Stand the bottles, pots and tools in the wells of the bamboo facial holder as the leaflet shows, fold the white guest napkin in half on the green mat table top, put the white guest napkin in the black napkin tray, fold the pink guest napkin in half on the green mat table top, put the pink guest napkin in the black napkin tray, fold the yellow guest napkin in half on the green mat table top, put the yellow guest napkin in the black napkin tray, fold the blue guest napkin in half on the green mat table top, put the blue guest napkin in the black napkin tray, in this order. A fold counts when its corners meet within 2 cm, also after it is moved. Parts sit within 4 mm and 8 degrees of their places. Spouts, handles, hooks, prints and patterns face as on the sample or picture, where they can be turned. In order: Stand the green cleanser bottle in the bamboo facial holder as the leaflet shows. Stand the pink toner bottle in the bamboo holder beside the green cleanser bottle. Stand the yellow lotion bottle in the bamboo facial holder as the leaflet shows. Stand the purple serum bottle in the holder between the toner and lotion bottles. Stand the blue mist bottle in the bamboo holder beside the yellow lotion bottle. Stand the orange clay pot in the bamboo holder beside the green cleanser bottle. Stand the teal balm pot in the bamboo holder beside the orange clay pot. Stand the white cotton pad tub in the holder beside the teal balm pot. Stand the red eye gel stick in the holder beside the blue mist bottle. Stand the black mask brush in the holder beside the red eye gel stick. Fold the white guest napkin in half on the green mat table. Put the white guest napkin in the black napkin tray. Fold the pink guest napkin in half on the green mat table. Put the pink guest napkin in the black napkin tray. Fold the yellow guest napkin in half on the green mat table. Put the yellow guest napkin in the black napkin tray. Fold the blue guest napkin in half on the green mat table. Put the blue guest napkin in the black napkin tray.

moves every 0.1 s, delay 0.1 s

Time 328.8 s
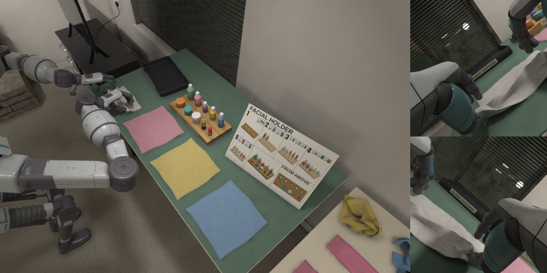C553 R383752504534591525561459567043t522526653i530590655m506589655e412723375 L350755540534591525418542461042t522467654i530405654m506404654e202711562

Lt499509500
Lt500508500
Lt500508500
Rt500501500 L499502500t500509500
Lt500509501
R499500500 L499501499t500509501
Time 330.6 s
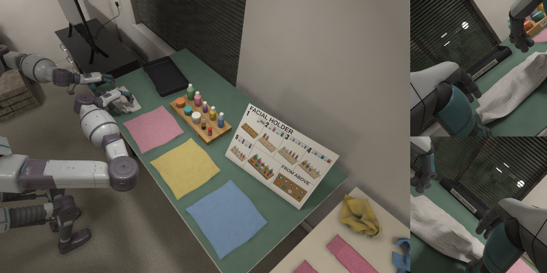C553 R380750503532592524562461568060t522518653i530599654m506598654e413722375 L347753539532592523417539460066t521488653i530402654m506402654e200709562

R495480495494500507500e503483505 L495478496495500507500t500494500
R500478499493500509500e503481507 L499476499493500509500
R502477502492500510500e503482508 L501475501492500510500
R503477502492500510500e502483509 L502475501493500510500
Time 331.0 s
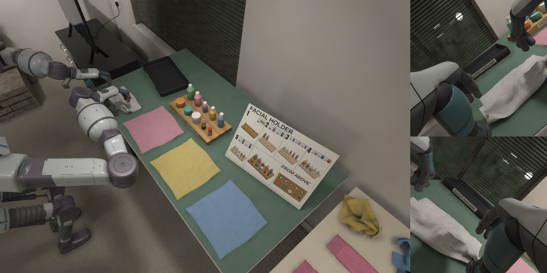C553 R378742501522596516565473571060t522518653i530599654m506598654e414715377 L344745537522596516414527457061t521483653i530402654m506402654e203704563

R502477502493500509500e502484508 L502476502494500509500t500499500
R502480501494500508500e501486507 L501479501494500508500
R501485501496500506500 L501483501495500506500
R501489501497500504500 L501488501496500504500
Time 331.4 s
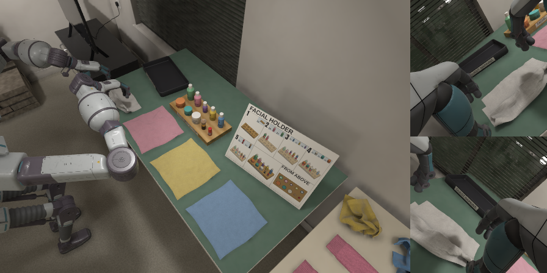C553 R378735501511599508567487573060t522518653i530599654m506598654e414710380 L345737537511599508411514456060t521483653i530402654m506402654e208701565

R501494501
R500498501499500501500 L500498500
hold
R500500500
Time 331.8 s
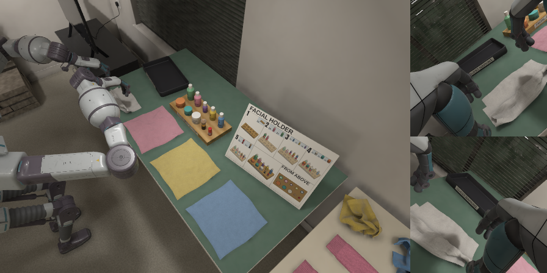C553 R378732501507600505568492573060t522518653i530599654m506598654e414708381 L345734537508600505411509456060t521483653i530402654m506402654e210699565

hold
hold
hold
R501501500
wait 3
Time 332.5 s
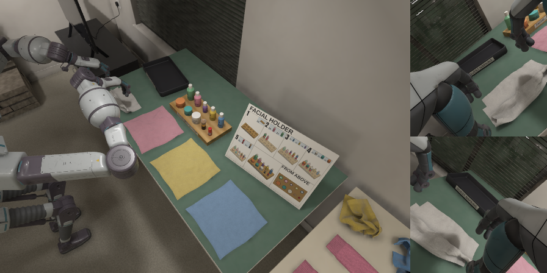C553 R379732501507600505568492573060t522518653i530599654m506598654e414709381 L345734537508600505411509455060t521483653i530402654m506402654e210699565

R505504503t500504500i500497500m500496500 L506504503499500501500t500497500i500503500m500503500
R510509505499501501500t500505500i500495500m500495500 L513509506499500502500t500495500i500505500m500505500
R516516508498501502500t500505500m500495500 L521515510498500503500
R520520510498500503500t500504500i500495500m500496500 L525518513498500503500t500496500i500504500m500504500e523505504
R522522511498500503500t500506499 L527519514498500503500i500502500m500501500
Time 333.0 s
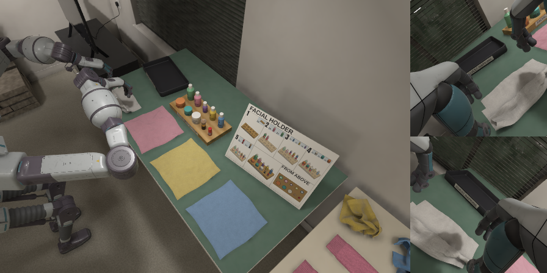C553 R383736503505600503568494573051t522522653i530594655m506593654e414711381 L350738540505600503411505455051t521478653i530407655m506407654e217701566

R521522509498500503500t499500500i500499500m500499500e499507497 L527518513498500503500t501489498i500507499m500503499
R517524508499500502500t500502500i500498500m500499500e499507497 L524522512498500502500t500498500i500501500m500501500
R513526506499500502500t500499500i500499500m501500500 L520525510499500501500t500495499i500504500m500502500
R507527503m501500500 L512528506t499504501i500497501m500500501
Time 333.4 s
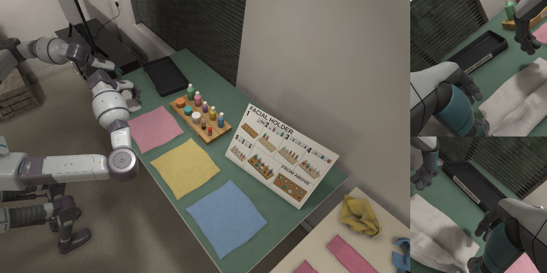C553 R390744506501600501568499573046t521525653i530592654m506591654e414713380 L360745544501600500411501455041t522471652i530411654m506409654e225703567

R502524501m500501500 L505526503500500500500i500498500
R500521499m499500500 L500523500
R499514500 L500516500
R500508500 L500509500
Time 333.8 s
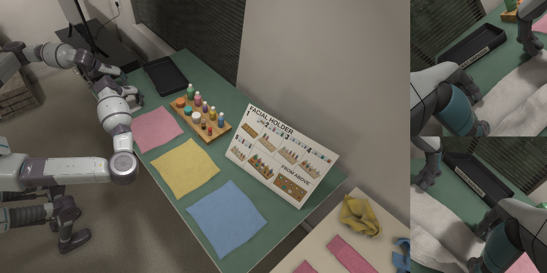C553 R392754507500600500569500573046t521525653i530591654m506591654e413719379 L363755546500600499410500455046t521475653i530409654m506409655e228708567

L500503500
hold
hold
hold
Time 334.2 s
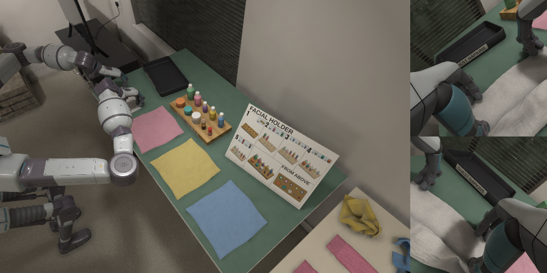C553 R392757507500600500569500573046t521525653i530591654m505591654e413720379 L363758546500600499410500455046t521475653i530409654m506409655e227709566

hold
R500501500 L500502500
R500502500 L500503500
R500504500 L500504500
R500504500 L500504500
R500504500 L500504500
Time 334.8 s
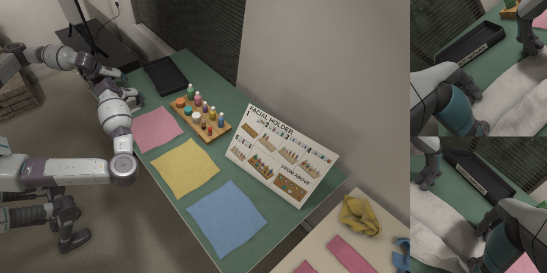C553 R392757507500600500569500573046t521525653i530591654m505591654e412721379 L363759546500600499411500455046t521475653i530409654m506409655e227710566

L500505500
hold
Rt500499501i500501500
Lt501501500
L500504501
hold
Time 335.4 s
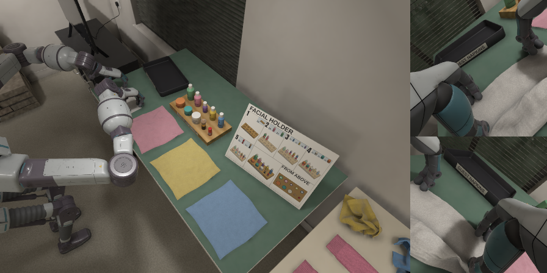C553 R392757507500600500569500573046t521525653i530592655m505591654e412721379 L363759546500600499410500455046t521475653i530409654m506409655e228710566

hold
Lt501501500
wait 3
R501505500499500500500 L501504500500500501500t501502500
R501505501499500501500 Lm500499500
R501504501499500501500t499498500 L501505500499500501500
R500504501499500501500 Lt501501501
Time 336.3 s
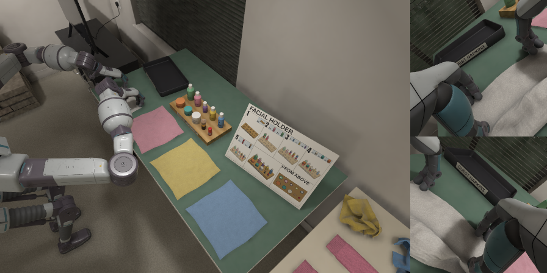C553 R392757507499600499569502573046t521525654i530591654m505591654e412721379 L363759546499600499410499455046t521476653i530409654m506409654e228710566

R500504500 L500504500
L500504500500500501500i500499501
hold
Lm501499500
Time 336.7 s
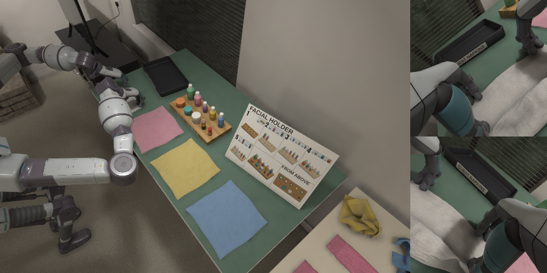C553 R392757507498600499569502573047t521524653i530591654m505591654e412721379 L363759546499600499411498455046t521476654i530410655m506409654e229710566

Rt500500499i500500501 Lt501500500m501499500
hold
hold
Rt500501500 Li500498500m499500500
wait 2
R500505500499499500500
Ri500501500 Lm500501500
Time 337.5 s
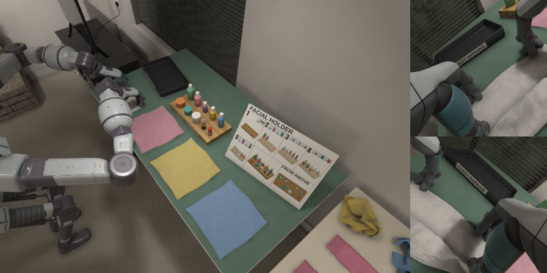C553 R392757507499600499569502573046t521525653i530591655m505591654e412721379 L363759546499600499410498455047t521476653i530409655m506408654e228710566

R500504500499500500500
Li501498500
hold
Lt500500499
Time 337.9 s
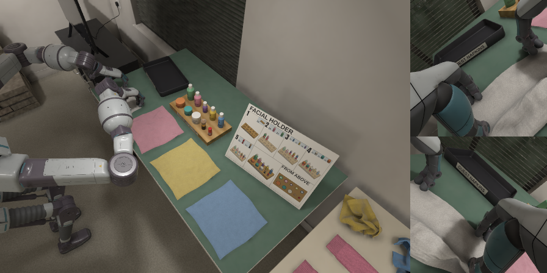C553 R392757507499600499568501573046t521525653i530591655m505591654e412721379 L363759546499600499411498455047t521476653i530409654m506409654e228710566

hold
Li500498501
R500504500500500500500i500501499 Lt500499500
Li500499500
R500504500500500500500 Lt500495500i500502500m500502500
R500504500 Lt500494500i500504500
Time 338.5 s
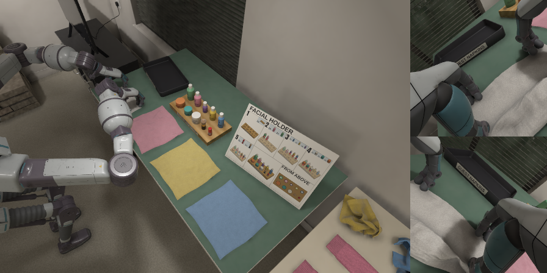C553 R392757507499600499569501573046t521525653i530592654m505591654e412721379 L363759546499600499411499455045t522475653i530409654m506409654e228710566

Ri500501501 Li500503500
Rt501504500i500499501m500498500 Lm500502500
Rt501508499i500496500m500497499 L499505500t500499500i500503500m500502500
Lt500501500
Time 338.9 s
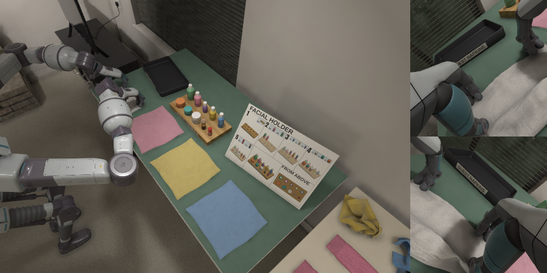C553 R392757507499600499569501573044t521526653i530591655m505590654e412721379 L363759546499600499411499455039t522470653i530410655m506411654e228710566

Rt500505500m500498500
Rt500501500
Rt500499501i500498500
hold
Rm500499500 Lm500501500
R499504499t500508498i500492499m500496499 L498505500t501492499i500508499m500503500
R498505498t501518495i499485497m501492498 L497505499500500501500t501482496i500514497m500506498
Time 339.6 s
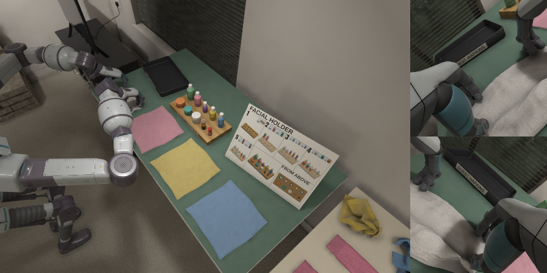C553 R392757507500600500569500573037t522532653i530590654m505587654e412721379 L363759546500600499411499455039t522470653i530410655m506413654e228710566

R497504497t502526492i499480495m501490497 L496505498t502473492i500521494m500509497
R497504497i500482496m500492498 L496504498t502477493i500519495m500509497
R497503497t501512496i500488497m500494499 L496503499i500513497m500507499
R498502497500500500500t501507499i500492499m500495500 L496502499i500507499m500505500
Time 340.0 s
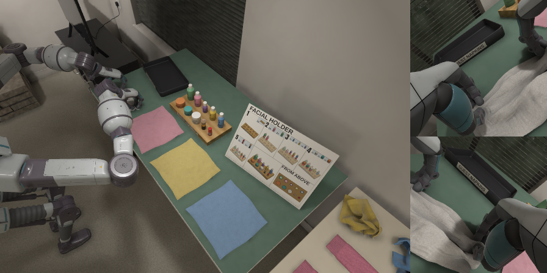C553 R391758507500600500569500573001t523554646i530574651m506577651e412721378 L362760545499600499411499455001t523446647i530428651m506423651e227710566

R498503497t501507498i500492498m500495500 L496503498t501492498i499509498m500505500
R498504497t501509497i500490497m500494499 L497504498t501491497i499510497m500505499
R498504497t501511497i500488497m500493499 L497504498t501490497i499511497m500505499
R498504497i499487496 L496504499t501489496i500513496m501505499
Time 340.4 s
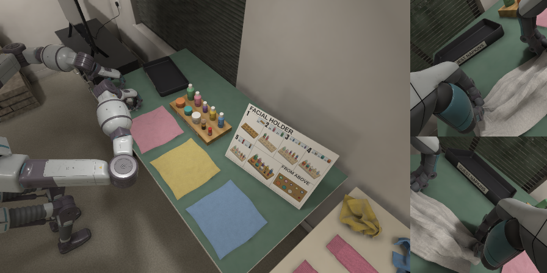C553 R391758506500600500568500573000t524555647i530574652m506574652e412722377 L361759545499600499411499455000t523446647i529428652m506427651e226710566

R497505497t501512496i499486496m500494498 L496505499
R497505496t501513495i499484495m500493498 L496505499t501490496i500514495m500504499
R498505496 L496505498m500505499
R498505496t501514494i500483494m501493497 L495505498t501491497
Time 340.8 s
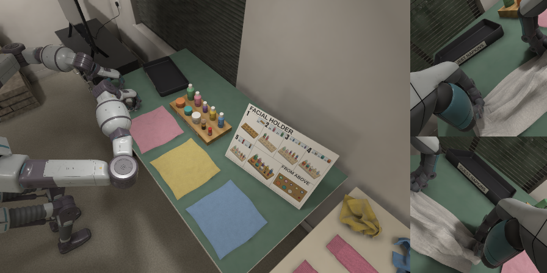C553 R390757505500600501568499573000t523555649i529574653m506572653e412722377 L360759545500600499411499455000t523442647i530429652m506430651e225710566

Rt501515494m501492497 Li499515495
R499504498i500483494 Lt502491497m500502500
L498504500i499516495m500503500
Rt501516494 Lt502490496i500517494
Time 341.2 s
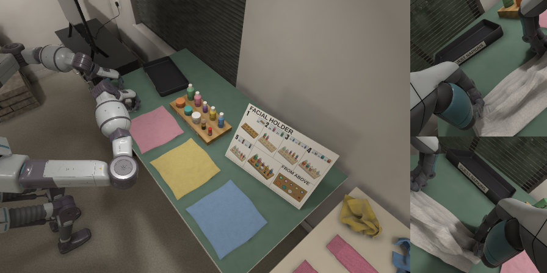C553 R389757504500600501569500573000t524554649i530574654m506571653e412722377 L359759544500600499411500455000t523440647i529429653m506434651e225710566

Ri499482494m500492497 L498505500m500503499
Lt502489496i499518494m500503499
Rt501517492m500491496 Lm500503499
Rt501518492i500481493 L498505500t502488495i499518493
R501504499 L498505501t503487494i500519492m500503499
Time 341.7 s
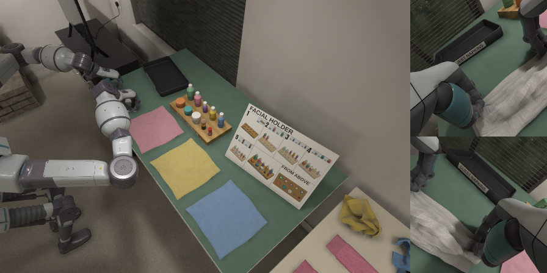C553 R389757504500600501569500573000t523554650i530573654m505570654e412722377 L359759544500600499411500455000t522440648i530429654m506437651e225710566

hold
Rm501491496 Lt502487494
Rt501519492
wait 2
R498500499 L497501498
R497496498 L496496497
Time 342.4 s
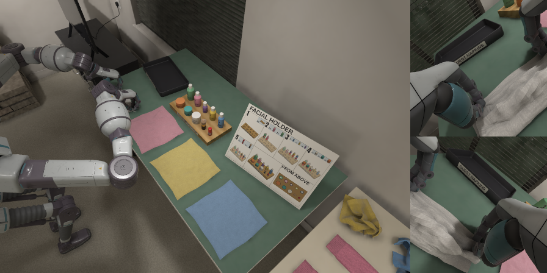C553 R389757504500600500569500573000t524554650i531573654m506570654e412722377 L359759544500600499411499455000t523440648i531430654m506438651e225710566

R496489497 L495489497
R496483496 L495484497
R495482496 L495482496
R496485497i498482493 L496484496
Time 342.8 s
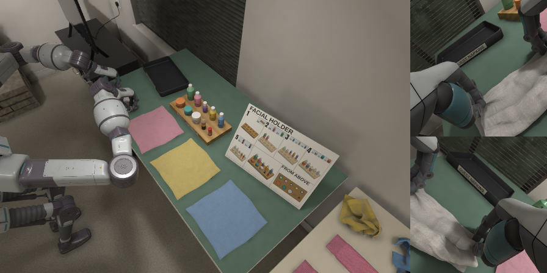C553 R387752503500600500568500573000t523553650i531572654m506569654e413720377 L357753543499600499411499455000t523440648i532430654m506438651e223708566

R497488498 L497488498
R498492499t502520491 L498493499t499511505i498502500m500497503
L499497499t499509505i498504500m500498503
hold
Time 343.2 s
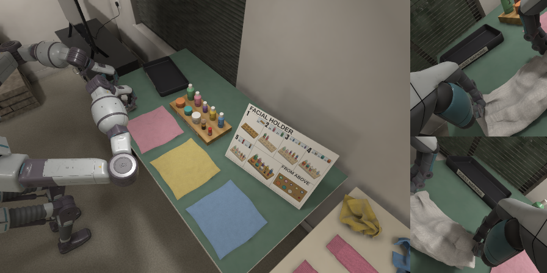C553 R386748502500600500569500573000t522553650i529572654m506568653e413718377 L356750542499600499411499455000t522446651i530431655m506436653e223707567

Lm500498501
R500500500 Lt501500500i500501499m500499500
L501500500t500509500i500491500m500490501
L503501500500501500500t500523501i500477501m500477501
L505501500t500529500i500474500m500472500
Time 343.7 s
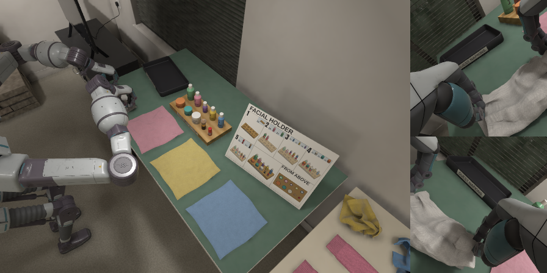C553 R386748502500600500568501573000t522553650i529572654m506568653e413718377 L356750542499600499411498455000t521450653i530432654m506433654e223707567

L505502500500501500500t500523500i500479500
L505502500500501500500m500489500
L505503500500502500500i500496500m500496500
L504504500
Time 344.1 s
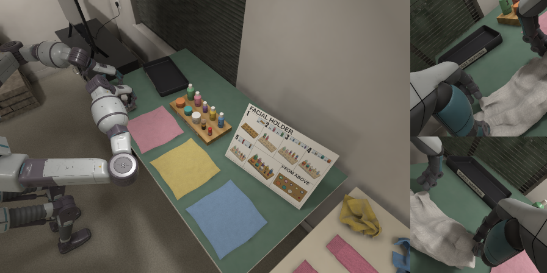C553 R386748502500600500568501573000t522553650i529572654m506568653e413718377 L358750542499600499410498457055t521479653i530404655m506405654e226707567

L503505500
L502505500
L502505500
L501506500
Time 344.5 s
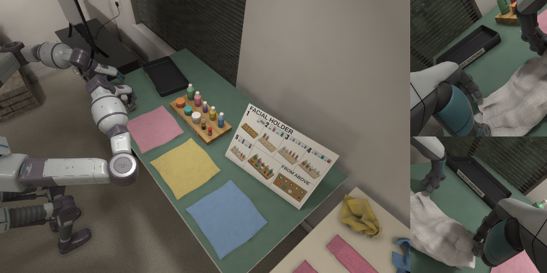C553 R386748502500600500568501573000t522553650i529572654m506568653e413718378 L359752542499600499409498458056t521480653i530404655m506404654e226708567

L500506500
L500506500
L500506500
L500506500
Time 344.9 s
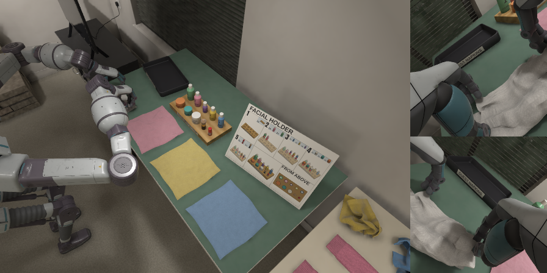C553 R386748502500600500568501573000t522553650i529572654m506568653e413718377 L360754542499600499409498458056t521480653i530404655m506404654e226709566

L500506500
L500505500
L500505500
L500503500
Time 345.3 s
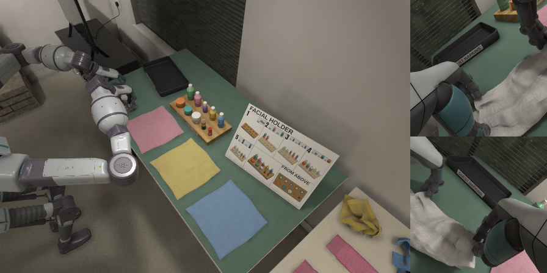C553 R386748502500600500568501573000t522553650i529572654m506568653e413718377 L360757542499600499409498458056t521480653i530404655m506404654e226710566

L500502500
hold
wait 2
L500501500
L500503500
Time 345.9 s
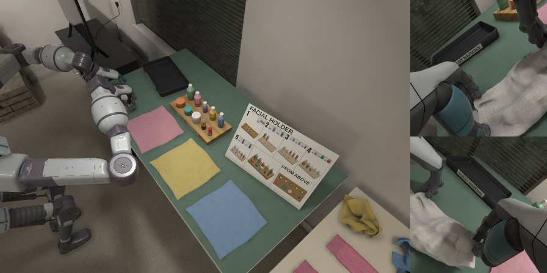C553 R386748502500600500568501573000t522553650i529572654m506568653e413718377 L360758542499600499409498458056t521480653i530404655m506404654e226711566

L500504500
L500504500
L500503500
L500504500
